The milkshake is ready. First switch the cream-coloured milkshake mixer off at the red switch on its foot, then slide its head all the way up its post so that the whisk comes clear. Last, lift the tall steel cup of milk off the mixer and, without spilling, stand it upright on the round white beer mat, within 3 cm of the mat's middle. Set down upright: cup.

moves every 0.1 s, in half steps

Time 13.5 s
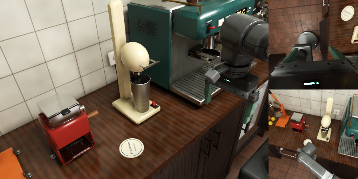C534 R556606371500600500436500577110e647542383

hold
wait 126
R485512513500506506500
R470524530499514514500
R454536549499520520500
R446542560498524526500
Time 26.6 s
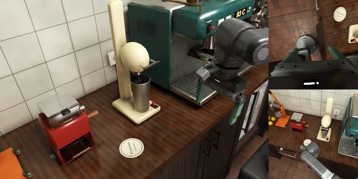C534 R549612379489599499445494584110e647542381

R441546568500526528500
R443546570500526530500
R447546570500526530500
R451544571500526532500
R453542569498524532500
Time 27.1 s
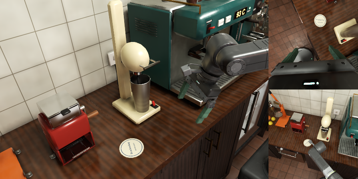C534 R534624398463593504470484594110e642541377

R457542567498524532500
R461542565498524532500
R465540564498524532500
R469538564498526532500
R474538562498524530500
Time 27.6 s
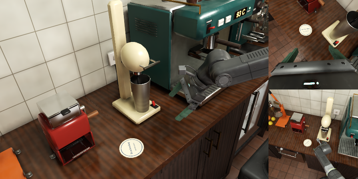C534 R525635415441580513497482598110e634541377

R478536559498524530500
R482534559496524532500
R488534555496524532500
R494534556496524532500
R498532552496522532500
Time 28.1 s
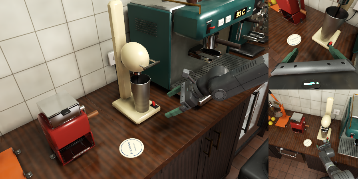C534 R522644430425561525522488597110e620541380

R504532554496524532500
R508530553498524532500
R513526549498524530500
R513520537498518524500
R512514525499514518500
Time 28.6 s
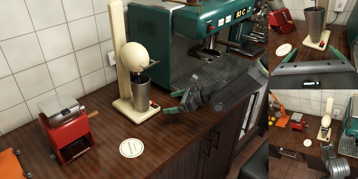C534 R524651443418542538542499591110e604544389

R509506513501508510500
hold
hold
hold
hold
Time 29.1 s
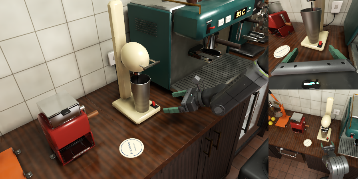C534 R525652444418539541544500590110e601545390

hold
hold
R500498496
hold
hold
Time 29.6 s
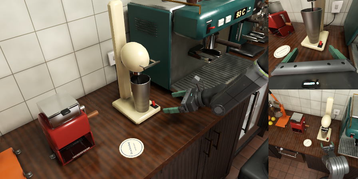C534 R525652443417539541544500590110e601545390

hold
hold
hold
hold
hold
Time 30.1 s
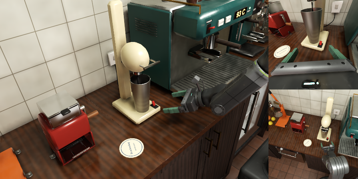C534 R525652443417539541544500590110e601545390

hold
hold
hold
hold
hold
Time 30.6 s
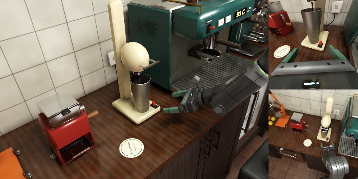C534 R525652443417539541544500590110e601545390

R492506503
R477514510498500500500
R456526523498500498500
R442536530498500496500
R436542534
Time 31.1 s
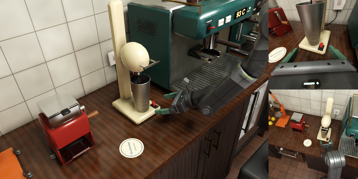C534 R514658449418541540544500590110e591549395

R436540532498500498500
R446530526
R461520519
R475512510
R486508505
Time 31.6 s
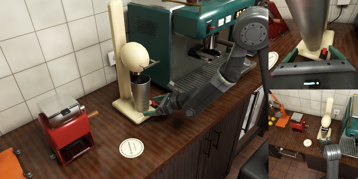C534 R503665455418542540544500590110e578557401

R490504493
R493500481
R502496474
R510496473
R514498469500498498500
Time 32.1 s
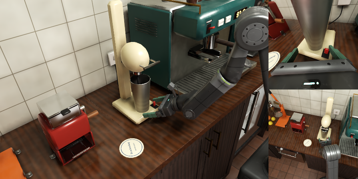C534 R503665452419542541545500589110e578556399

R512498469
R515488483
R523476488498498500500
R519478489
R510490497
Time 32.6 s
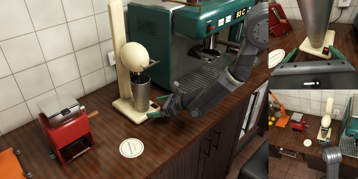C534 R507661449418542539543500590110e583553397

hold
hold
hold
hold
hold
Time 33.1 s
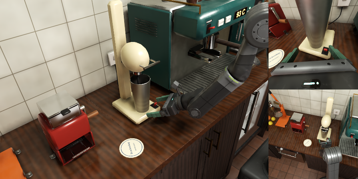C534 R507662449419543540544500590110e583553397

R502498502
hold
R502498500
hold
hold
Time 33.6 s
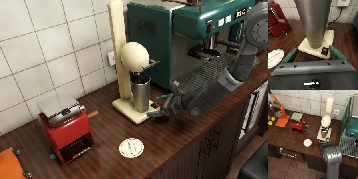C534 R507662450419543540544500590110e583553397

hold
hold
hold
hold
R509482491
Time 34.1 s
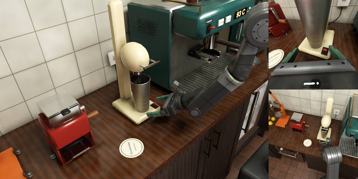C534 R507661450419543540544500590110e583553397

R515464483502500502490
R514442479506506506500
R507430484507512511473
R497424492513518517500
R490422499517522521464
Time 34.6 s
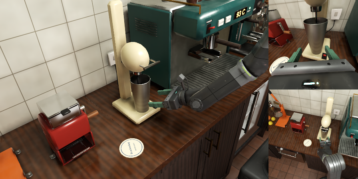C534 R509645447420531551553498585073e595547389

R488424501518524523500
R490422501518524523483
R490422501516524523500
R490422501516524523485
R492422499517524521500
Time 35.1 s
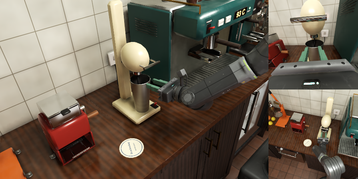C534 R505625447429506571571498571034e598545384

R494424500517520519495
R496426500513514515500
R498430500507510511500
R500428498504504506500
R502428498504500504500
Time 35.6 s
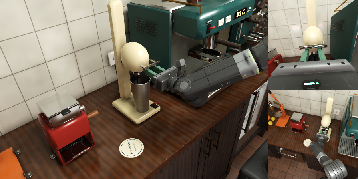C534 R504606447437494577577500563028e604544382

R502416500506500504500
R502386500511500509500
R502374500513500511500
R502378500511500511500
R502382500511500511500
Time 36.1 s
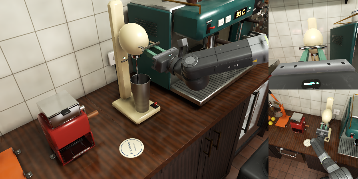C534 R504583447437486577578500563028e617541380

R502388500511500509500
R502410500510500507500
R502432500
R502454500
R502466500
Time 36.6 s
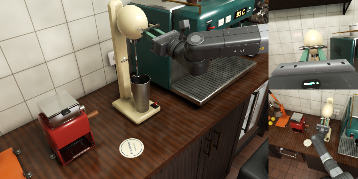C534 R504568447438481576578500563029e624541379

hold
hold
R502504498
R504532496502500502512
R504576496496500498500
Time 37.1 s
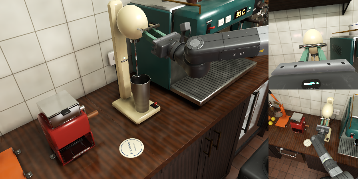C534 R505572447438480576578501563028e623541379

R502614496491500491528
R502622496487500487500
R504618494485500485540
R506616494483500485522
R506616494483500487520
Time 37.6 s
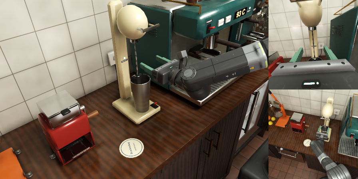C534 R505603446437497577578500563083e612542381

R507614492483500487500
R505612492483500485515
R506606494485500487500
R506598494487500489505
R504574494489500491500
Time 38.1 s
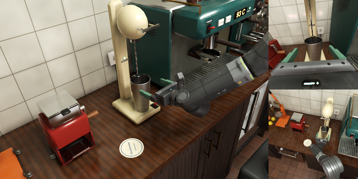C534 R506631445437514577578500563110e597546383

R502544496492500493500
R504518498
R504506498
hold
hold
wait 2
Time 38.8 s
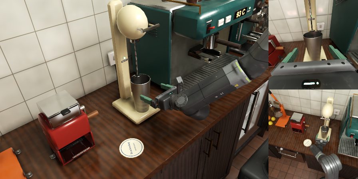C534 R507635445438517576578500563110e593547384

R502496498
hold
hold
hold
R493500508
R485500519
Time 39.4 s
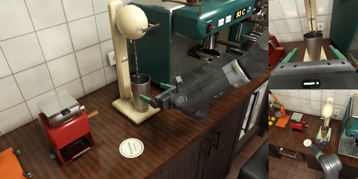C534 R505635446438517576577500563110e593547384

R471502536
R465502548
R462508550
R465508546
R467508540
